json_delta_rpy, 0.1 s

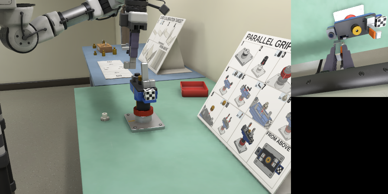R 537 -304 208, -9 2 -100, -20 -98 0, 14. Base. Camera 178 -1156 367, 40 86 -31, 90 -43 -2

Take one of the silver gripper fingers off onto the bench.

{"arm": {"position": {"x": -9.3, "y": 12.7, "z": -13.8}, "rotation": {"roll": -0.1, "pitch": -0.6, "yaw": 0.0}, "grip": 0.00}}
